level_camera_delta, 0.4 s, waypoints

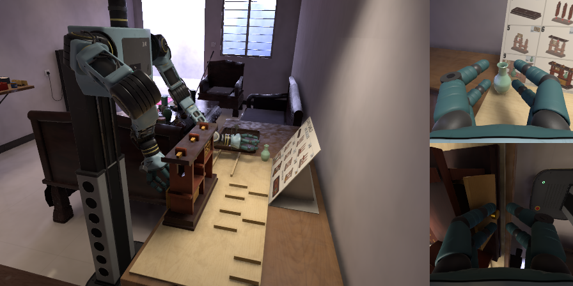R -168 532 836, 33 94 -9, -91 34 23, 14, tips 19 -15 131, 19 15 131, -19 15 131, -19 -16 131. L 228 521 1255, 100 9 2, 2 0 -100, 36, tips 19 26 131, 19 -26 131, -19 -26 131, -19 26 131. Base. Camera 628, 1 39 92, 100 -3 0

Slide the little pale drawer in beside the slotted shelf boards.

R513499497501500501501t500499500i500500500m500500500r500499500 L500500500501500499501t500499500i500500500m500500500r500500500 B500501500
